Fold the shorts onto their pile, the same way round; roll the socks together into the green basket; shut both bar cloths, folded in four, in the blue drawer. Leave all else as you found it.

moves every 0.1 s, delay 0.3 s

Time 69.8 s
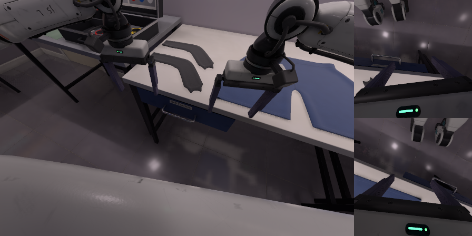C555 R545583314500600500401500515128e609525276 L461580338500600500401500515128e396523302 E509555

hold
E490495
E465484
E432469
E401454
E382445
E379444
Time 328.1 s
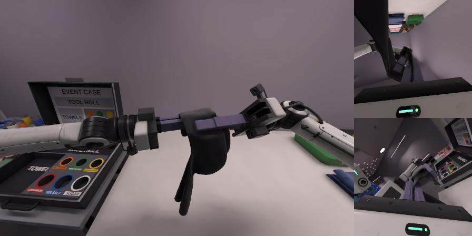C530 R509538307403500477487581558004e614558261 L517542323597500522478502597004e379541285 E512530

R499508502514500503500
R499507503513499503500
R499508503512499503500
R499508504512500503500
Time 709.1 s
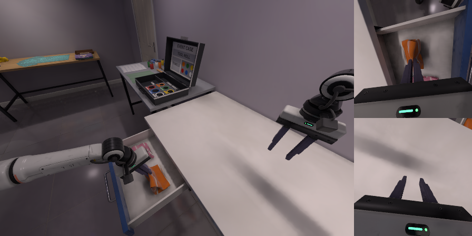C540 R594596315500600500430500571045e632525250 L464645317525596516420529448005e383565271 E500540

L490513494498500503500
L490513494498500503500
L491513494498500503500
L491513494498499503500
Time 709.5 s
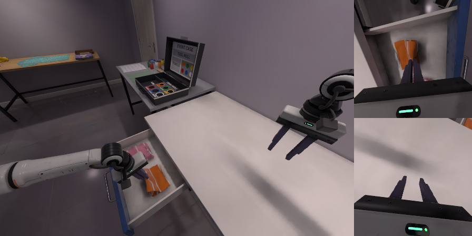C540 R594596315500600500430500571045e632525250 L460650315521597514419525447005e382566270 E500540

L492512495498499503500
L493512495498500503500
L494512495498500503500
L494511496498500504500
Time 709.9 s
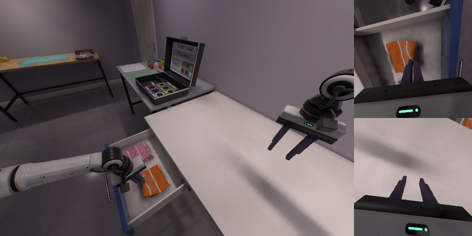C540 R594596315500600500430500571045e632525250 L455656312516598511418520446005e382567269 E500540

L494511497498500504500
L495511497498500503500
L495511497498500503500
L496510497498499504500e506501506
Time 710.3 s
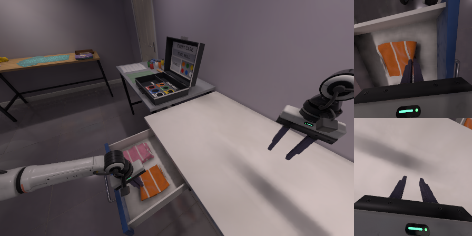C540 R594596315500600500430500571045e632525250 L452662310511599508417513446005e384569270 E500540

L498506498
L499502500499500501500
hold
hold
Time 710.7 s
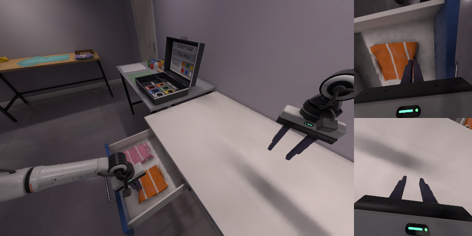C540 R594596315500600500430500571045e632525250 L451666309506600505417508445005e386570272 E500540

L498501499500500500540
L496501498500500500540
L495501496500500500540
L494499496500500500528
